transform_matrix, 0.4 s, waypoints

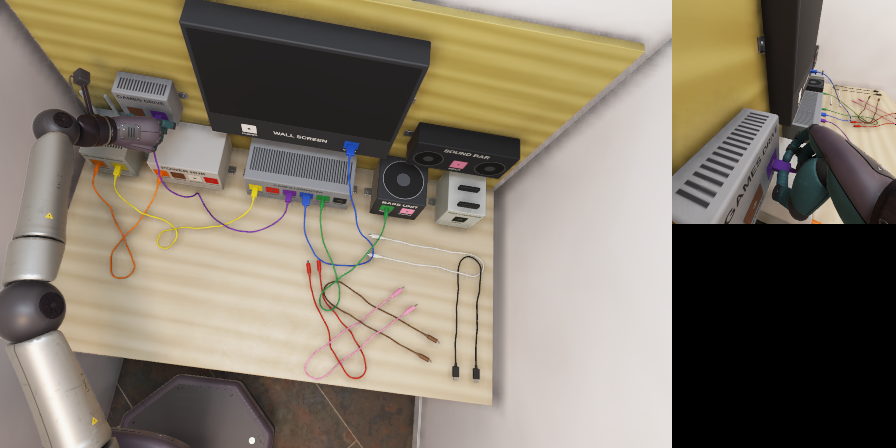R 821 117 209, 58 -1 -82, 1 -100 2, 4, tips 18 33 106, 18 60 108, 7 45 62, -10 43 56, -22 42 50. Base. Camera 310 -265 1158, 33 -6 -94, 12 -99 11
matrix: 0.816 0.007 0.578 0.821 0.015 -1.000 -0.009 0.117 0.578 0.016 -0.816 0.209; gripper: 0.004; thumb: 0.018 0.033 0.106; index: 0.018 0.060 0.108; middle: 0.007 0.045 0.062; ring: -0.010 0.043 0.056; little: -0.022 0.042 0.050
base: 0.000 0.000 0.000

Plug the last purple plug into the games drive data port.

matrix: 0.810 -0.013 0.586 0.824 0.001 -1.000 -0.024 0.116 0.586 0.020 -0.810 0.210; gripper: 0.000; thumb: 0.020 0.044 0.101; index: 0.020 0.048 0.101; ring: -0.010 0.043 0.055; little: -0.021 0.041 0.051
base: 0.000 -0.001 0.000
